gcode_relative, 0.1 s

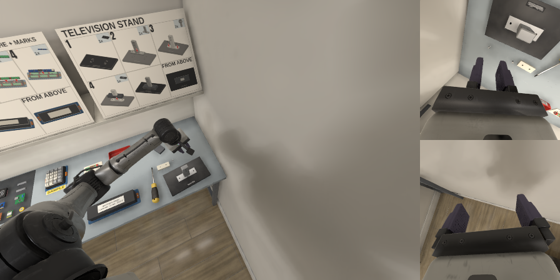R 171 -310 69, 77 2 -63, -1 -100 -5, 94. L 451 408 192, 29 -11 -95, -93 21 -31, 28. Base. Head 40 56. Camera 215 46 863, 43 36 -83, 64 -77 0

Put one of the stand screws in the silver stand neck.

T2 G91 G1 X10.4 Y3.4 Z-12.6 A2.7 B1.5 C-9.0 S27.7
